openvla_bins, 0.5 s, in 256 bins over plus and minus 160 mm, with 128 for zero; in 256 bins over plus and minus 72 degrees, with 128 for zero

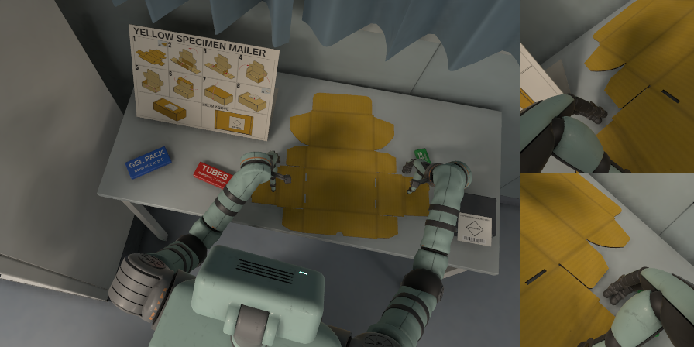R 438 20 1327, -22 53 82, 3 -84 55, 59, tips 13 3 105, 17 76 106, 4 74 104. L 44 2 1330, 18 55 82, -12 84 -54, 81, tips 13 10 103, 18 -89 104, 5 -89 104. Base. Camera 2070, 0 -35 -94

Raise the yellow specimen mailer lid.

126 144 120 128 128 129 191 128 128 128 128 128 128 127 129 129 127 140 121 128 128 129 255 128 128 128 128 128 128 127 128 129 128 128 128
